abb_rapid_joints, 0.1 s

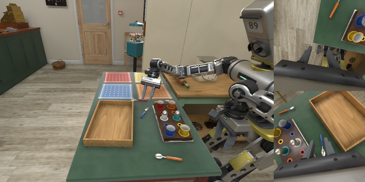R joints 64 29 -46 82 -106 81 -28, 577 -102 112, 28 50 -82, 91 -41 6, 32. L joints 90 66 -76 124 99 -102 59, 348 255 140, 0 0 -100, 0 -100 0, 50. Torso joints 287. Base. Camera 713 629 543, -9 -88 -46, -100 8 4
T_ROB_R: MoveAbsJ [63.8,29.2,-46.2,81.6,-105.7,81.2,-27.6], vmax, fine, tool0;
T_ROB_R: g_MoveTo 32.2;
T_ROB_L: MoveAbsJ [90.2,66.2,-75.6,124.4,98.7,-102.0,58.9], vmax, fine, tool0;
T_ROB_L: g_MoveTo 49.6;
Set_torso [286.5];
Set_base [0.0,0.0,0.0];

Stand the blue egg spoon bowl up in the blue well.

T_ROB_R: MoveAbsJ [60.5,29.0,-46.1,79.2,-105.8,77.8,-27.2], vmax, fine, tool0;
Set_base [0.1,0.0,0.0];
